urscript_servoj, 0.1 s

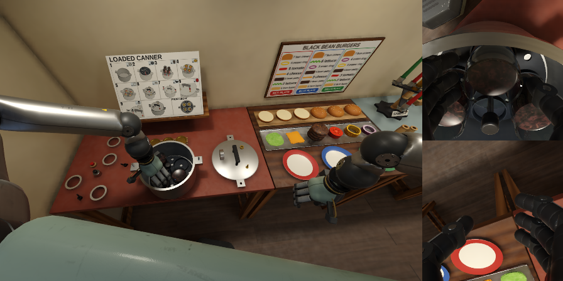R joints 106 65 -126 135 -69 -10 70, 354 -296 1009, 1 1 -100, 6 100 1, 45, tips 0 -30 145, 23 32 147, 0 32 147, -23 33 147. L joints 92 57 -124 120 -61 -14 29, 390 295 929, 0 0 -100, 49 87 0, 76, tips 0 48 145, 23 -44 147, 0 -46 147, -23 -44 147. Torso joints 874. Base. Camera 128 12 1592, 59 10 -80, 16 -99 0
servoj([1.8563, 1.1275, -2.1945, 2.3531, -1.2129, -0.1749, 1.2141]) # right
rq_move(164) # right
set_thumb([0.000, -0.030, 0.145]) # right
set_index([0.023, 0.032, 0.147]) # right
set_middle([0.000, 0.032, 0.147]) # right
set_ring([-0.023, 0.033, 0.147]) # right
servoj([1.6098, 1.0016, -2.1681, 2.0932, -1.0626, -0.2509, 0.5090]) # left
rq_move(101) # left
set_thumb([0.000, 0.048, 0.145]) # left
set_index([0.023, -0.044, 0.147]) # left
set_middle([0.000, -0.046, 0.147]) # left
set_ring([-0.023, -0.044, 0.147]) # left
set_torso([0.874])
set_base([0.000, 0.000, 0.0000])

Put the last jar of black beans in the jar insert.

servoj([1.8566, 1.1284, -2.1947, 2.3542, -1.2130, -0.1757, 1.2143]) # right
rq_move(163) # right
set_index([0.023, 0.033, 0.147]) # right
set_middle([0.000, 0.032, 0.146]) # right
servoj([1.6532, 1.0220, -2.1482, 2.1335, -1.1131, -0.2244, 0.5356]) # left
rq_move(98) # left
set_thumb([0.000, 0.050, 0.145]) # left
set_index([0.023, -0.048, 0.147]) # left
set_middle([0.000, -0.048, 0.147]) # left
set_ring([-0.023, -0.047, 0.147]) # left
set_base([0.000, 0.000, 0.0001])
